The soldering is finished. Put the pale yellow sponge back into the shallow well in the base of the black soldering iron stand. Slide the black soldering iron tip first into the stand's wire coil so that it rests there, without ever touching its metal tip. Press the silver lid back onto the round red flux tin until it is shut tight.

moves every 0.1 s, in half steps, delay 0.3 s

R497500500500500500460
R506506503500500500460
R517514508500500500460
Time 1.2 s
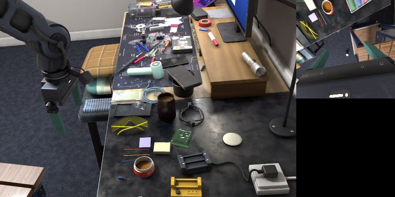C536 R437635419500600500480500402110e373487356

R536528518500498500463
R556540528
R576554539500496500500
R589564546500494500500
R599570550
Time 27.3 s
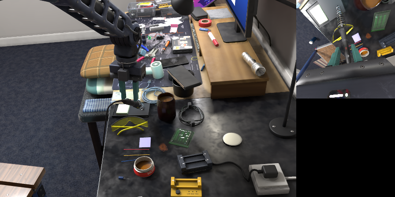C536 R471661476495599485595500467034e423526398

R601568447508502497500
R606576441508502497500
R608578442510502496500
R615572446510502496500
R621562452510502496500
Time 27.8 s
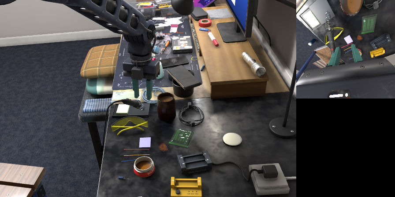C536 R487664470496599489594500467034e431530394

R629548460508502497540
R635534469507502496540
R639522473507502496540
R642514475506502497540
R644512477506502497500
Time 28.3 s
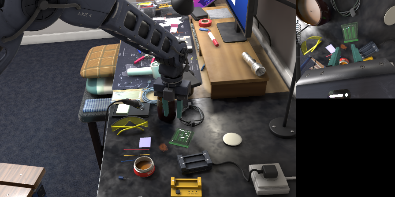C536 R512676461498600495594500465047e445542389

R642510478
R631510481503502497500
R614510482503502497500
R590510487
R566508489
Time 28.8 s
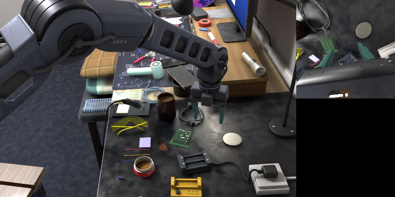C536 R541679457499600498593500464074e458558386

R544506492501500499500
R527504495
hold
hold
R500500500
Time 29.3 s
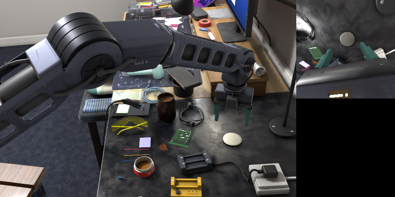C536 R555680456500600500593500463087e463569386

hold
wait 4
R497512497
R497528497
R496556496
R494574497
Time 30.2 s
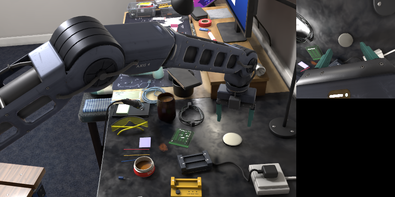C536 R556681456500600500593500463087e464570386

R494580497
R494574497501500499500
R497554497
R497542497
R499526499
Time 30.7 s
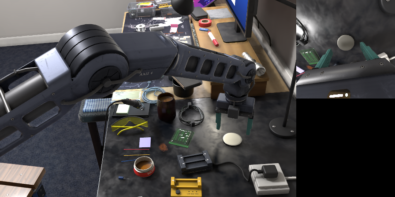C536 R556692455500600500593500463087e466577387

R497518500
hold
hold
hold
R499500499500500500465
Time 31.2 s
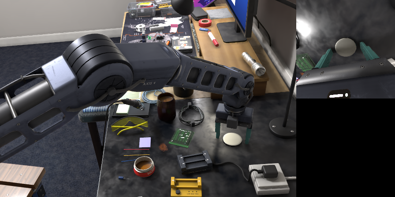C536 R556700455500600500593500463087e467580388

hold
hold
hold
hold
hold
hold
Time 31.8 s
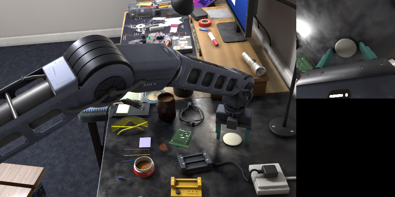C536 R556700455500600500593500463063e467580388

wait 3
R497484500
R496466499
R491438497
R480420492
R450416483
R419428472
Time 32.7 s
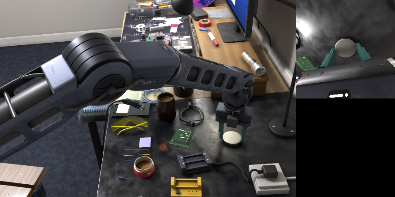C536 R555696455500600500593500463063e466577387

R390450464
R376466459
R369480455
R367486454
R367488454
